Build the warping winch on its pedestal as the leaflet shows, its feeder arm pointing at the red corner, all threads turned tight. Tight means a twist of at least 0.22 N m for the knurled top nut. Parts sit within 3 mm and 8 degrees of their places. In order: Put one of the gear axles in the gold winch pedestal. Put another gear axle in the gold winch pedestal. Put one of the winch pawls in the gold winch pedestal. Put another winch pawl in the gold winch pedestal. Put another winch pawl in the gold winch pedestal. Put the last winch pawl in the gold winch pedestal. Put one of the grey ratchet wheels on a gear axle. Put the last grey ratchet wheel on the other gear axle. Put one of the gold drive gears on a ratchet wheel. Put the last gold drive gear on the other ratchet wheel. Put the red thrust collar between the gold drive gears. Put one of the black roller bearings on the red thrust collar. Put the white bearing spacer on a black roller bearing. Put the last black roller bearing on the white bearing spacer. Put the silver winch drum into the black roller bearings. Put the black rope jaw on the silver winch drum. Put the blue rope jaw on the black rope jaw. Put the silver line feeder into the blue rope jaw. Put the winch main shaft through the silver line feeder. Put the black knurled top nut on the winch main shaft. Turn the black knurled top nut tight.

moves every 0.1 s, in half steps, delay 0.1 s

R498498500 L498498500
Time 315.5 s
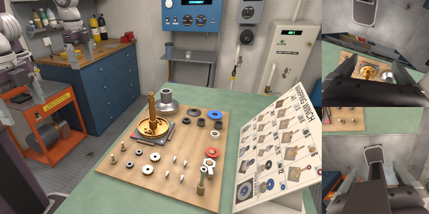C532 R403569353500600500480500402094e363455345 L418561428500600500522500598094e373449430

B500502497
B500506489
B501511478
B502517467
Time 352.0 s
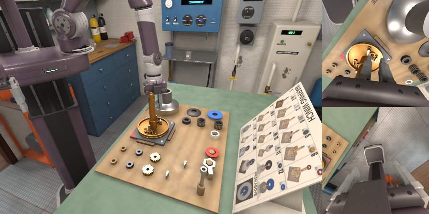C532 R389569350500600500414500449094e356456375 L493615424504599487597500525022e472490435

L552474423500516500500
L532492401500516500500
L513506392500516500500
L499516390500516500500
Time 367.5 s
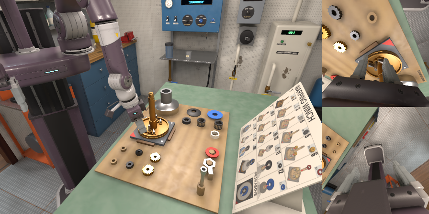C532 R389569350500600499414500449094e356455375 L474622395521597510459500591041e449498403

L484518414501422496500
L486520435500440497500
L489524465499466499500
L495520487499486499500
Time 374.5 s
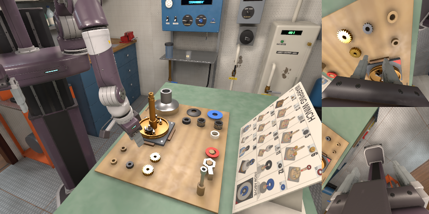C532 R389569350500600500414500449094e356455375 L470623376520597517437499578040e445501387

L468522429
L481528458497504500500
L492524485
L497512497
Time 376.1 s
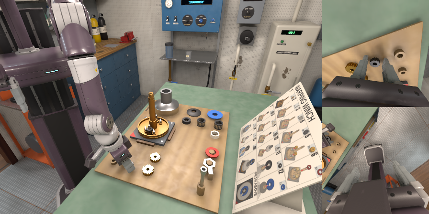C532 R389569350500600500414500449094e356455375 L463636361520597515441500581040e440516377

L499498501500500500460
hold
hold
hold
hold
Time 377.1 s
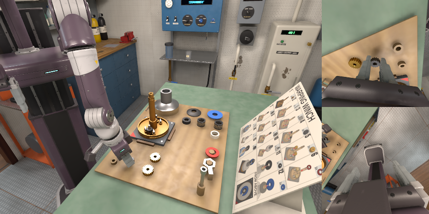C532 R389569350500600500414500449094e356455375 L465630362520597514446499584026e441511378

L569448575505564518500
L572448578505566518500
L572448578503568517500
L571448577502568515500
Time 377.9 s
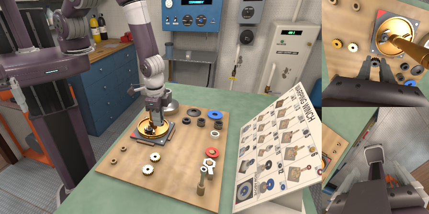C532 R389569350500600500414500449094e356455375 L495609392505600503539495592026e467488405

L549462589489572506500
L528474597485574502500
L498494588483572495500
L473514573481566491500
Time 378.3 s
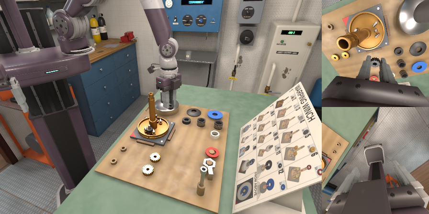C532 R390569350500600500414500449094e356455375 L504602411500600493580504560026e473482423

L452532554480564489500
L436546531481564488500
L433554514483556486500
L451552506488536489500
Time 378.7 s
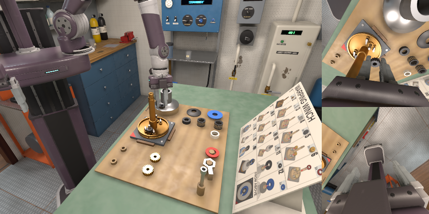C532 R390569350500600500414500449094e356455375 L494610421501598479598503518026e472486435

Re501500499 L472540504494518495500e464548513
L486520501
hold
hold
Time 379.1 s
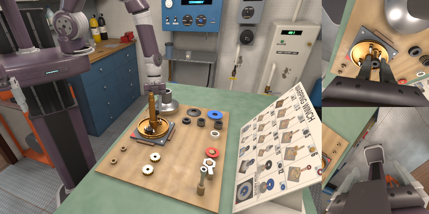C532 R389569350500600500414500449094e356455375 L489617421502597475600500506026e466495439

hold
hold
L499502501
L499508501
L499510501
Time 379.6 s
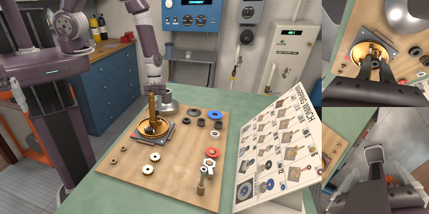C532 R389569350500600500414500449094e356455375 L489618422501597475600500506026e466495439

L497508500
L497506500
L497506500
L497508500
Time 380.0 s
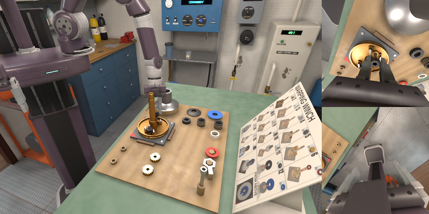C532 R390569350500600500414500449094e356455375 L489620421501597475600500506026e467497439

L497508500
L499508501
L499508501
L496508502
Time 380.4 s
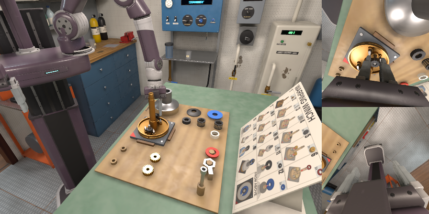C532 R390569350500600500414500449094e356455375 L489622421501597475600500506026e467500439

L496508502
L499508501
L497506500
L497502500
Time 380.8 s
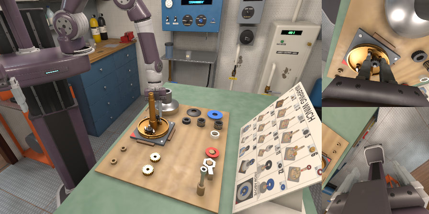C532 R389569350500600500414500449094e356455375 L489625422501597475600500506026e467502439

hold
hold
hold
L497498500500500500510
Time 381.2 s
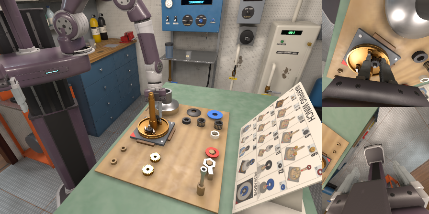C532 R390569350500600500414500449094e356455375 L489625422501597475600500506026e467502439

L497498500500500500508
hold
hold
L499488501
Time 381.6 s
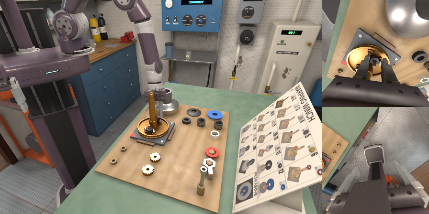C532 R390569350500600500414500449094e356455375 L489625421501597475600500506034e467502438

L499468501500502500500
L513456501500506500518
L547464500500512500500
L569480488500520500500
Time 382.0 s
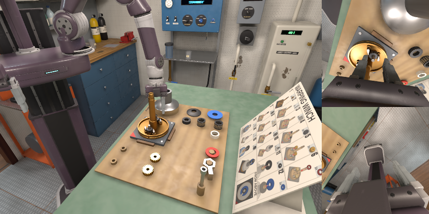C532 R389569350500600500414500449094e356455375 L491619421501597475600500503052e467498439

L568492456500528500500
L547498423500530500500
L518502402500530500500
L493506396500528497500
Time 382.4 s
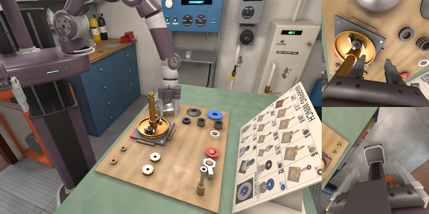C532 R390569350500600500414500449094e356455375 L504618410495597475599501484052e475499433

L471512396499528499500
L457518400499528499500
L453520404499526499500
L453522407497526500500
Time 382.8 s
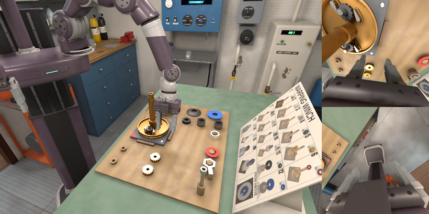C532 R389569350500600500414500449094e356455375 L498622389491597478593501464052e473504418

L453522407497526500500
L459522421497522500500
L471524452497514500500
L485524478
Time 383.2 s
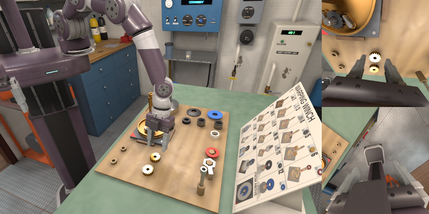C532 R390569350500600500414500449094e356455375 L490627372487597479586501449052e469509405

hold
L496502499499500499500
hold
L497498500
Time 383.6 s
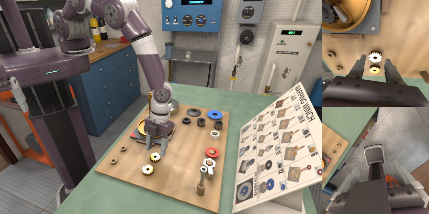C532 R390569350500600500414500449094e356455375 L489630370487597478585500448052e468513403

L497504500
L499518501
L499528501
L497526503
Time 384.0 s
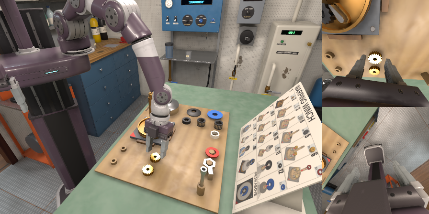C532 R389569350500600500414500449094e356455375 L489632370487597478585500448052e469515403

L497516500
L497508500
L497502500
L499500501
